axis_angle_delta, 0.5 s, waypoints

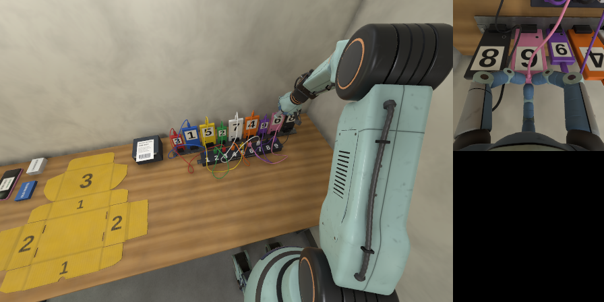R 592 -212 941, 46 0 -89, 44 87 23, 10, tips 0 -14 133, 11 8 133, -10 6 132. Base. Camera 42 193 1509, 56 -14 -81, -24 -97 0

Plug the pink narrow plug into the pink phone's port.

position: 0.0 0.1 -0.8; rotation: 0.36 -0.92 0.13 6.9; gripper: 2.0; thumb: 0.0 -0.4 0.0; index: 0.4 0.1 0.0; middle: -0.6 0.4 0.2
base: 0.0 0.0 0.0
